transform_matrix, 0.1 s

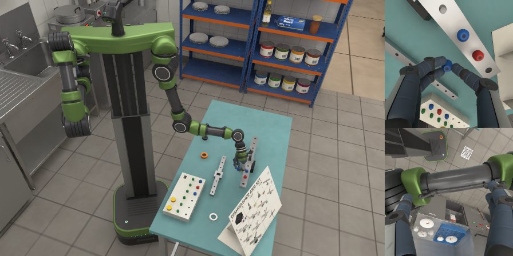R 253 -201 1659, 0 0 -100, 100 0 0, 126, tips 0 -75 146, 12 74 147, -12 74 147. L 316 641 966, 0 -1 -100, 97 25 0, 9, tips 0 13 144, 12 -13 146, -12 -14 146. Base. Camera 1488 93 2451, -72 15 -68, 17 98 3
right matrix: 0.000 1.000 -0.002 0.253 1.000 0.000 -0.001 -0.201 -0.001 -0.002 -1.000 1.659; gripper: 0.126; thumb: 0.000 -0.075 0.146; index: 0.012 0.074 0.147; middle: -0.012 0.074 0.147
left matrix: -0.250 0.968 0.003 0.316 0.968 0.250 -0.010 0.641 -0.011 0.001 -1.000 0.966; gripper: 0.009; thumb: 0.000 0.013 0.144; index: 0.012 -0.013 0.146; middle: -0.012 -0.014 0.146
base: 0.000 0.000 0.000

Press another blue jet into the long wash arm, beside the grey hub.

right matrix: 0.000 1.000 -0.003 0.253 1.000 0.000 -0.001 -0.201 -0.001 -0.003 -1.000 1.659
left matrix: -0.333 0.943 0.005 0.286 0.943 0.333 -0.003 0.707 -0.004 0.004 -1.000 0.973; gripper: 0.000; thumb: 0.000 -0.003 0.137; index: 0.012 0.000 0.141; middle: -0.012 0.001 0.140
